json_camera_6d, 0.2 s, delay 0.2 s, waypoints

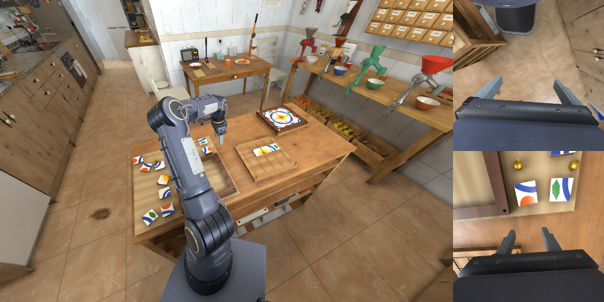R -43 -70 863, 0 68 73, -39 -67 63, 56. L -462 362 131, 0 68 73, -20 72 -67, 110. Base. Head -79 47. Camera 666, 0 -68 -73
{"right": {"position": [-0.043, -0.070, 0.863], "rotation": [-0.920, 0.285, -0.268, -0.391, -0.672, 0.629], "gripper": 0.056}, "left": {"position": [-0.462, 0.362, 0.131], "rotation": [0.980, 0.143, -0.135, -0.197, 0.716, -0.670], "gripper": 0.110}, "base": [0.000, 0.000, 0.000], "head": [-1.373, 0.820]}

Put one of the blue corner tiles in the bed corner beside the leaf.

{"right": {"position": [-0.160, -0.074, 0.868], "rotation": [-0.929, 0.270, -0.253, -0.370, -0.680, 0.632], "gripper": 0.056}, "left": {"position": [-0.462, 0.362, 0.131], "rotation": [0.981, 0.144, -0.134, -0.196, 0.718, -0.668], "gripper": 0.110}, "base": [0.000, 0.001, 0.001], "head": [-1.373, 0.820]}
